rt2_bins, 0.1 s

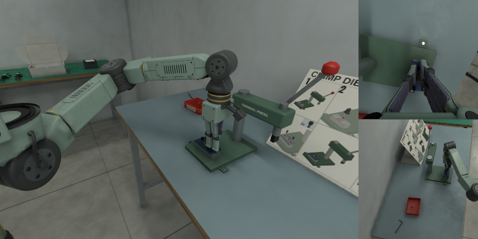R 656 -230 70, 0 0 -100, -99 11 0, 7. Base. Camera 211 -467 416, 67 58 -47, 65 -76 -1

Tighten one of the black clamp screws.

0 128 128 128 128 128 169 228 128 128 128
